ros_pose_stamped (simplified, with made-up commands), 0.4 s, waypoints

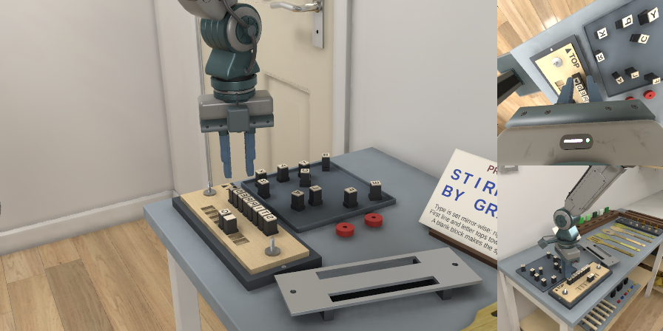R 539 79 77, 0 0 -100, 98 -21 -1, 24. Base. Camera 283 -721 440, 30 87 -39, 94 -34 -5
pose: {position: {x: 0.5395, y: 0.0789, z: 0.0766}, orientation: {x: -0.779, y: -0.627, z: 0.001, w: 0.003}}
gripper: {position: 0.0244}
base: {forward: 0.0000, left: 0.0000, turn_left: 0.000}

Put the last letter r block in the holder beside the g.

pose: {position: {x: 0.5806, y: 0.0987, z: 0.0767}, orientation: {x: -0.970, y: -0.243, z: 0.003, w: 0.003}}
